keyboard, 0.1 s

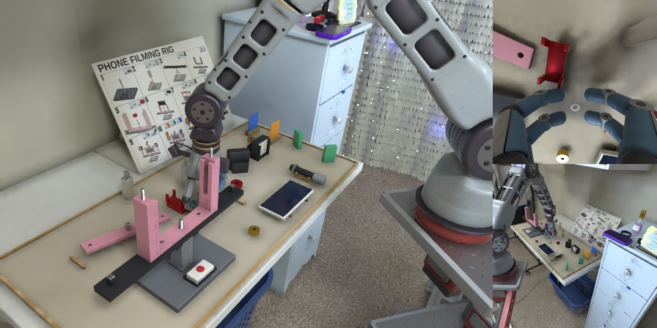R -54 584 758, 0 100 0, 35 0 94, 25, tips 19 -21 131, 18 21 131, -18 21 131, -18 -21 131. Base. Camera 1429, 4 52 85, 100 -7 0

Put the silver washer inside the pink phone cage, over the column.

> f6 x1
